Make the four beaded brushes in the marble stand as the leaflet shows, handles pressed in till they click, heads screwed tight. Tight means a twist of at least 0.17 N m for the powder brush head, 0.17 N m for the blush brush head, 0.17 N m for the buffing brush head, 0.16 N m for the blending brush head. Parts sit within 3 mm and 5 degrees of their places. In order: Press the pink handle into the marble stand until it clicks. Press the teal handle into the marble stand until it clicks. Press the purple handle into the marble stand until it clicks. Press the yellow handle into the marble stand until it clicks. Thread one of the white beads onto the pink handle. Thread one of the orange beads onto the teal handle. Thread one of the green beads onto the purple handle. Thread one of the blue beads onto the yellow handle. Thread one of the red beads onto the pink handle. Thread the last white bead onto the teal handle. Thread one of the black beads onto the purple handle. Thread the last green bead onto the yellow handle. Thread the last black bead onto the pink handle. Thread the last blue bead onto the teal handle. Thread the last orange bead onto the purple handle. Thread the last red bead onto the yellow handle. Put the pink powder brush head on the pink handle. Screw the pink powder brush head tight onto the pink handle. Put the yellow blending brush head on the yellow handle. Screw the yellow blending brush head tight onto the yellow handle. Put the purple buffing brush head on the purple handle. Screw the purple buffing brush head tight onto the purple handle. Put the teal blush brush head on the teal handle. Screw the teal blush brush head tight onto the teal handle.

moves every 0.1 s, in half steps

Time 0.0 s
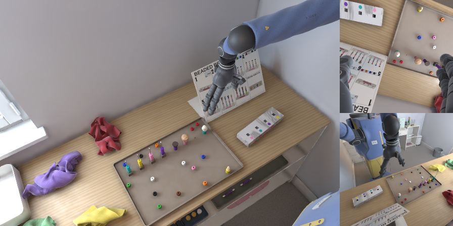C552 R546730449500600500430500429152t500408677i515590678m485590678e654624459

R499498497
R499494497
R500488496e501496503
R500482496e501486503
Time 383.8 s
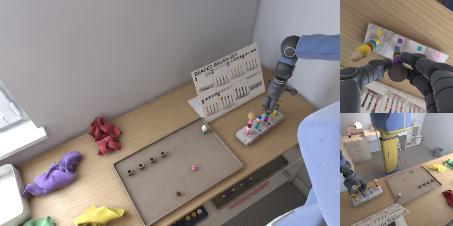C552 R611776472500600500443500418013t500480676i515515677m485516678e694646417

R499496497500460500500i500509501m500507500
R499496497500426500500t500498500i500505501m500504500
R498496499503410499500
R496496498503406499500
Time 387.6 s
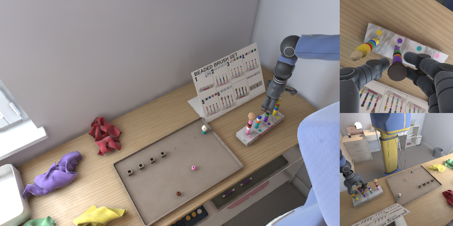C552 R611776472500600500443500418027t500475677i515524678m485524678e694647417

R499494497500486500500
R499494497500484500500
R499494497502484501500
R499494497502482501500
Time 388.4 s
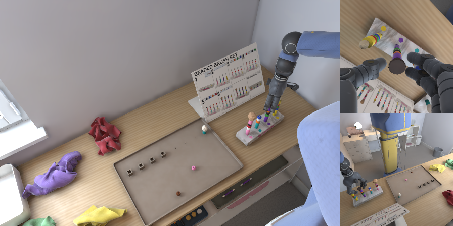C552 R611770472499600500460500408036t500470677i515528678m485528678e696646416

R493416497500498500500
R462430491500490500500e487490514
R428458487499480497500e459500538
R402488486499474497500
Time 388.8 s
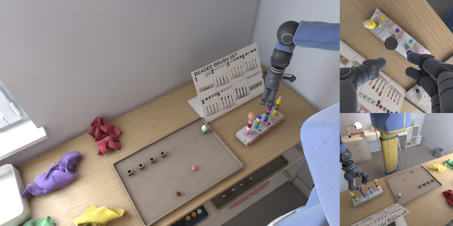C552 R601758470500600501470501405036t500470677i515528678m485528678e693644418

R393508486498472499500
R391514482500470500500
R392514481500468500500
R394512480500470500500
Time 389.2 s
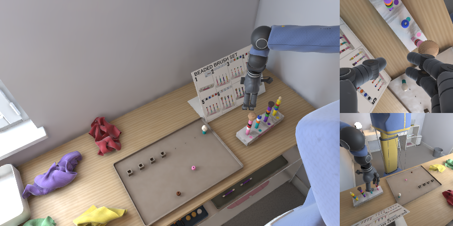C552 R577761467500600500492500400036t500470677i515528678m485528678e677648430

R392512481502470501500e415516547
R392514481502470501500e411508546
R389514482500470500500e405498545
R391514482500470500500e402494541
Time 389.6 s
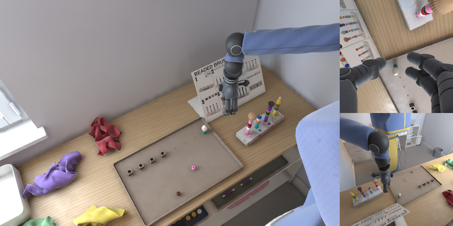C552 R556765464500600500512500401036t500470677i515528678m485528678e656650440

R392516483502470501500e399488538
R402530481502470501500e406502530
R416548486501472503500e416520522
R445574489499484502500e438536512
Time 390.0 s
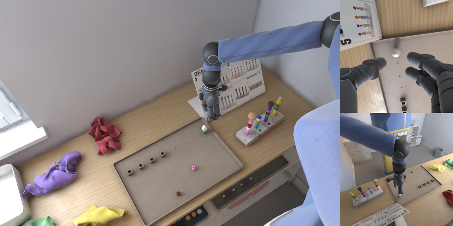C552 R532774461500600500536500407036t500470677i515528678m485528678e635650447

R472584493e462546504
R494576495e480540499
R502554496
R504528497
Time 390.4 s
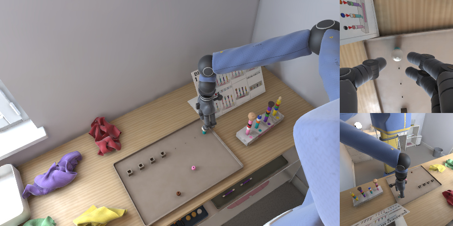C552 R530790461500600500536499407036t500470677i515528678m485528678e628658448

R502506496502500501500
hold
hold
hold
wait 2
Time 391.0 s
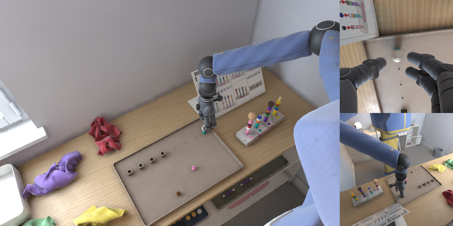C552 R531790461500600500536500407036t500470677i515528678m485528678e628658448

R501496498
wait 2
R499502497
R500528496
R500554496t500505500i500496500m500496500
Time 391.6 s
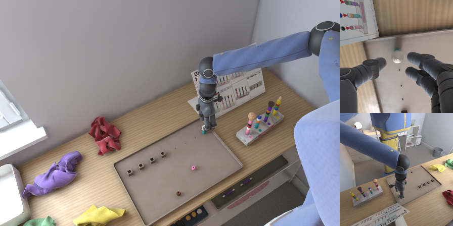C552 R531793461500600500536500407036t500470677i515528678m485528678e628660448

R499562497i500495500
R499558497t500505500m500496500
R499544497t500502499i500499500m500499500
R501532498t500505498i500497499m500497499
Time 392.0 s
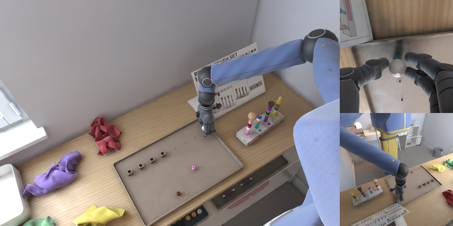C552 R531806461500600500536500407026t500476677i515524678m485524678e624667447

R499516497t500502500i500499500m500499500
Rt500503499i500497499m500498499
Rt500505499i500496499m500496499
R501496498t500502501i500497501m500497501
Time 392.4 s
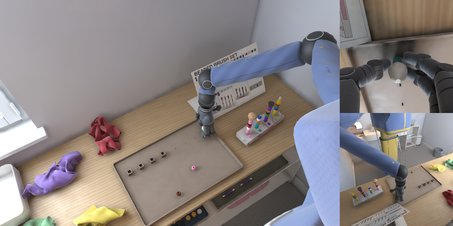C552 R531808461500600500536500407019t500480675i515521677m485522677e624668447

Rt500502501i500497501
Rt500502501i500497501m500497501
Rt500504500i500495500m500495500
Rt500504500i500495500m500495500
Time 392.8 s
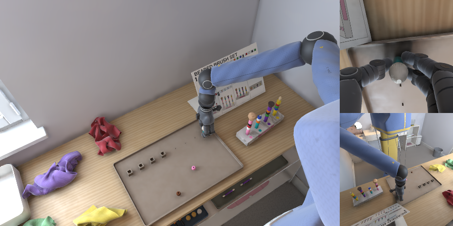C552 R531808461500600500536500407012t500483676i515517678m485518678e624668447

Rt500499500i500495500m500495500
Ri500495500m500494500
Rt500503499i500499499m500498499
Rt500508497i500498498m500498498
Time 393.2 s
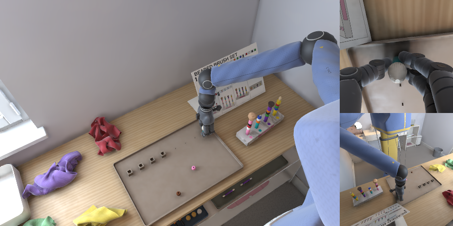C552 R531808461500600500536500407010t500482677i515513678m485514679e624668447

Rt500511496i500497498m500497498
R499494497t500509497i500495498m500495498
R500482496t500507498
R500470496m500494498
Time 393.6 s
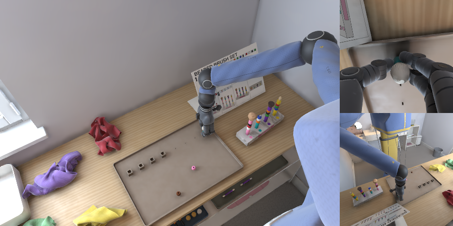C552 R531807461500600500536500407007t500485676i515514678m485516678e624667447

R501458498e507478503
R499454497
R499454497
R501462498
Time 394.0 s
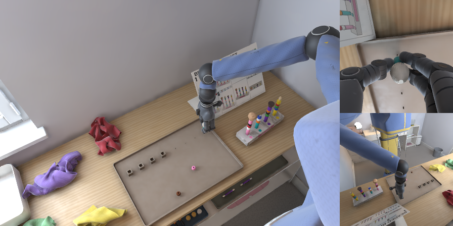C552 R531798461500600500536500407007t500485676i515514678m485516678e627663448

R499476497
R499492497
hold
hold
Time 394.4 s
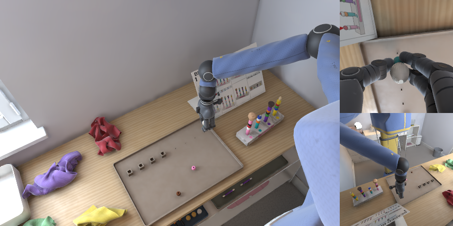C552 R531796461500600500536500407007t500485676i515514678m485516678e627662448

R525484512500488500500
R552472530500476500500
R573464542500470500500
R581460544501464498500e561464489
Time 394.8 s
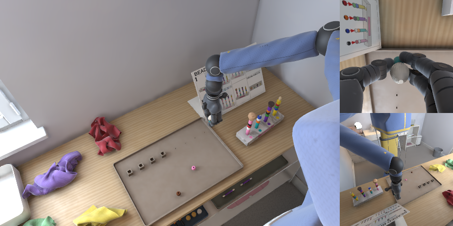C552 R540791467500600500550500413007t500485676i515514678m485516678e636658446

R585458544501462498500
R584456538499462497500
R583458525499462497500
R583458512499462497500
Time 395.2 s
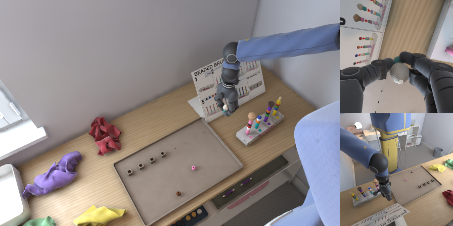C552 R559783475501600500573499431007t500485676i515514678m485516678e651650443

R585458495499462497500
R585456481500462500500
R585458466500462500500e578478462
R585458457499462497500
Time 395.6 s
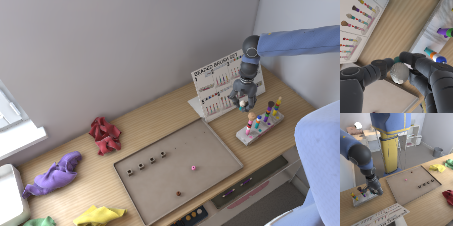C552 R578774472501600500589499455007t500485676i515514678m485516678e669645435

R584460452499462497500
R577466451499466497500
R559482460499474497500
R540500473498482499500
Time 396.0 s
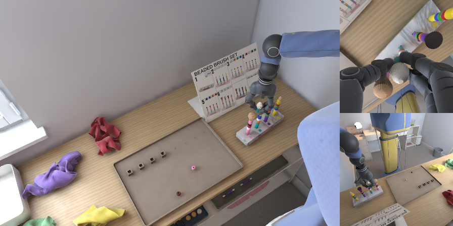C552 R594768463503600501598498480007t500485676i515514678m485516678e685643424

R520504487
R505500494498498499500
hold
hold
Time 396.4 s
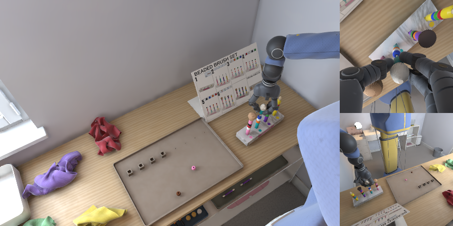C552 R597769461503600500599497483007t500485676i515514678m485516678e687643423

hold
hold
hold
hold
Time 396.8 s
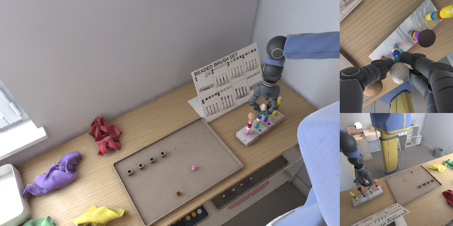C552 R597768461503600500599497483007t500485676i515514678m485516678e687643423

R497496496
hold
hold
hold
R499512497501500498500
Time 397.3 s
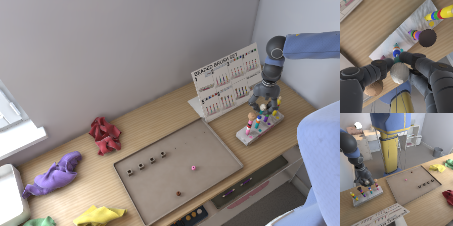C552 R597768461503600500599497483007t500485676i515514678m485516678e687643423

R498526499
R498524499
R498514499500500500500
R502508496
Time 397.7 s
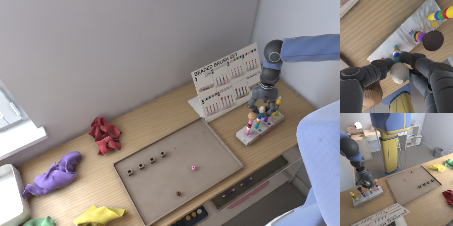C552 R597773462504600500599496483007t500485676i515514678m485516678e685644425

R502506496
R503506495502500505500
R503506495503500508500
hold
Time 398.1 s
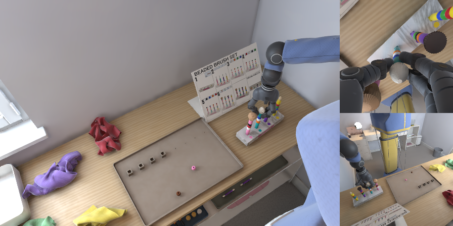C552 R597775462501600500599499483007t500485676i515514678m485514678e687645423

R503502495499508502500
R502502496499540502500
R502502496499576502500
R503502495498594499500e502498501
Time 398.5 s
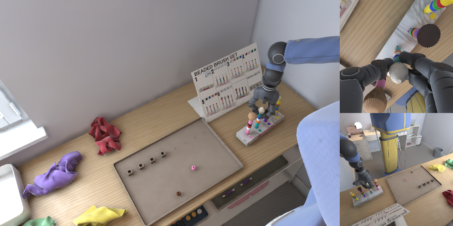C552 R597776462500600500590501455007t500485676i515513677m485514678e688645422

R503502495498598499500
R503502495500598500500
R501500494500596500500
R501502494498588499500
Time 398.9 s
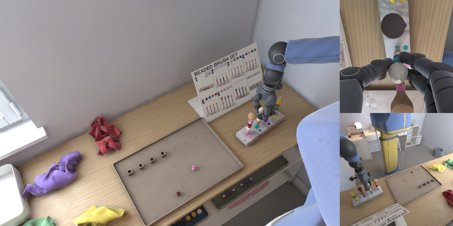C552 R597776462500600501538501407007t500484676i515513677m485514677e688645422

R501502494498554499500
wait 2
Ri500497499
Rt500503499i500499500m500498500
R499502493t500499500i500501500m500501500
